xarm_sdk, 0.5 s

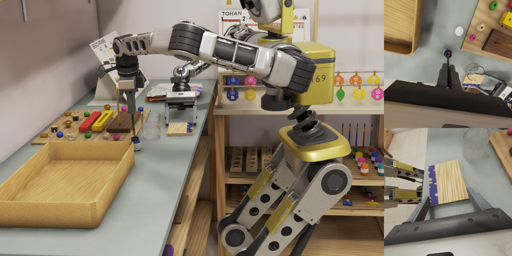R 300 -302 17, 13 73 -67, 98 -18 0, 89. L 478 -70 144, -3 -17 -98, -17 -97 17, 5. Base. Camera 506 1539 591, -13 -94 -31, -99 14 -4
right.set_servo_cartesian([299.9, -301.5, 17.3, 179.9, -47.8, 79.9])
right.set_gripper_position(686)
left.set_servo_cartesian([478.0, -69.9, 143.8, 170.0, 0.0, -10.2])
left.set_gripper_position(41)
base.move(0.0, 0.0, 0.0)

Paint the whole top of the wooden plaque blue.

right.set_gripper_position(609)
left.set_servo_cartesian([468.9, -72.2, 184.3, 167.8, 0.0, -10.1])
left.set_gripper_position(0)
base.move(-0.2, 0.0, 0.0)
